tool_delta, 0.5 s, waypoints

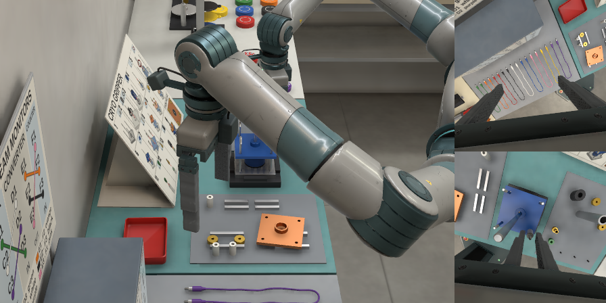R 121 1063 1637, 0 100 0, -19 0 98, 25. L -24 767 955, 0 100 0, 34 0 94, 128. Base. Camera 1979, 1 58 82, 100 -1 0

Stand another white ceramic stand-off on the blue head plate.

R512489359500500501504 L500500500500500500500 B500500500
